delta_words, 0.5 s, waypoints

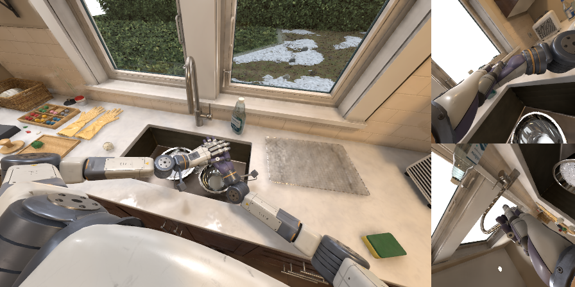R 13 421 401, -22 -88 41, -42 47 77, 29, tips 56 104 74, 27 143 97, 5 153 102, -18 145 98, -40 121 88. L -7 543 369, 52 81 28, -71 59 -39, 29, tips 55 -104 74, 27 -143 97, 5 -153 102, -18 -145 97, -39 -121 88. Base. Head 22 48. Camera 1548, 0 74 67, 100 0 0

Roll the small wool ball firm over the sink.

R left 1 up 1 near 1 open 1t500500500i500500500m499500500r500500500l499502497 L left 30 down 1 near 16 tipaway 0 close 1t500500500i500500500m499500500r500501501l500498497 B500500500
